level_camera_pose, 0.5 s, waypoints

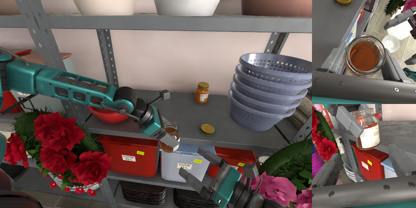R 116 398 263, -71 1 70, 70 -1 71, 94. L 53 363 344, 66 74 10, 14 1 -99, 67. Camera 1357, 0 56 83, 100 0 0
R529599316429501570570499571094 L513591336566574510514501401067

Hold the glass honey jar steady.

L514591332567574506509500400057
